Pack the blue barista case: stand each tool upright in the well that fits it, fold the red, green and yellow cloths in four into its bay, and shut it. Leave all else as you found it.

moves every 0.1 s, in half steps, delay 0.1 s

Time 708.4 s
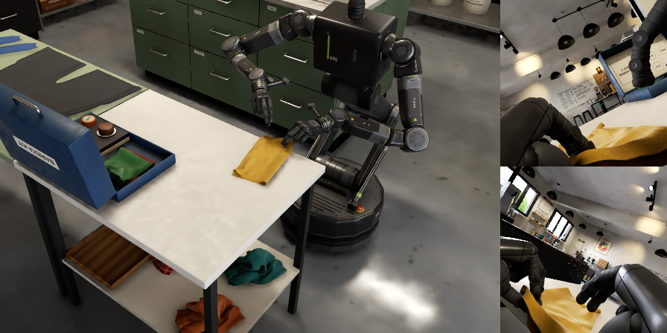C537 R523747645514568428493428431055t515511624i524582625m506582625r490540566l479539559e488735769 L538754620431562462543577548000t515464626i524451625m506447626r490460566l479461560e659760641

L505496504m500506499
L505498504t502486496i498506498m499504497r500500499l500500499
Lt502477493i497510496m499507495r500500497l500500497
Lt503472489i496513494m499510493l501500497
L502498501r500500497
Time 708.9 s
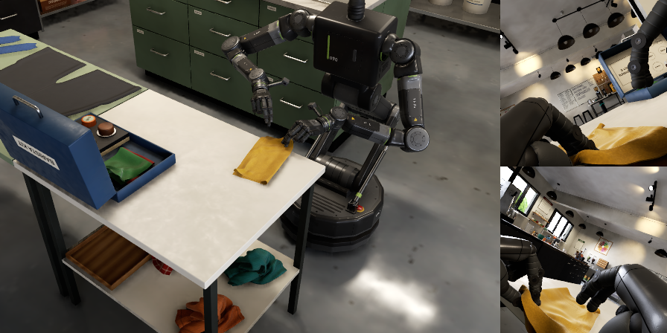C537 R523747645514568428493428431055t515511624i524582625m506582625r490540566l479539559e488735769 L539754621431562462543577548000t515463626i525450626m507449626r490460564l478461558e659760641

Lt503473489r500500497l501499498
Li494510495l501499498
Lr500500497l500500498
Ll500500498
Lr500499497l500500498
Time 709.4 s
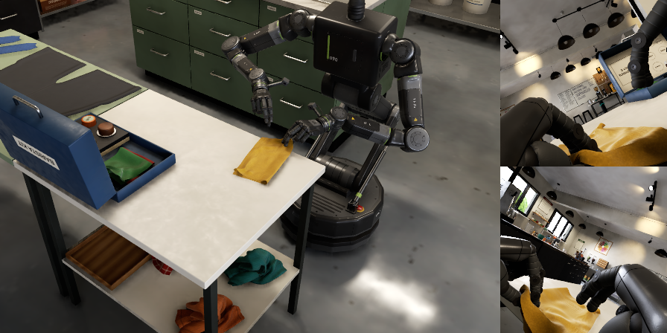C537 R523747645514568428493428431055t515511624i524582625m506582625r490540566l479539559e488735769 L539754621431562462543577548000t514462625i527452625m509448626r490460560l479460554e659760641

R502502499498500501500 Lm496511494l500499498
R503508497493500502500 Lr500499498l500499498
R504520495487500500500 Li494510496r500499498
R504530493483500501500 Li494510496l500499499
R503538490480500503500 Lr499499499
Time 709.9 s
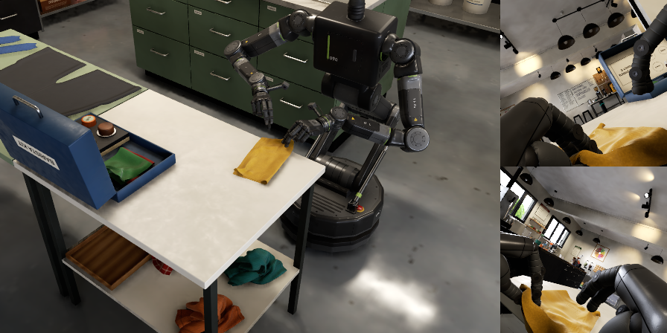C537 R523750644514564424493424435055t515511624i524582625m506582625r490540566l479539559e491740770 L539754621431562462543577548000t513462625i526452625m505449625r490459557l478459551e659760641

R503540488479500502500 Lr499498499
R501536488480500503500
R502526486
R501514484494502500500
R500506479
